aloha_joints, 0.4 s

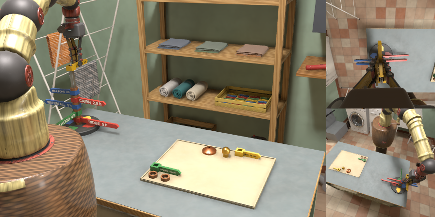R joints -11 60 9 38 0 74 25, 849 154 1130, 0 0 -100, -25 -97 0, 9. Torso joints 402. Base. Camera -784 -541 1619, 90 17 -39, 17 -99 -4
[-0.185, 1.042, 0.151, 0.661, -0.001, 1.284, 0.441, 0.07, 0.402, 0.000, 0.000, 0.000]

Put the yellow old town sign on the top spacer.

[-0.185, 1.058, 0.169, 0.667, 0.001, 1.243, 0.443, 0.00, 0.402, 0.000, 0.000, 0.000]
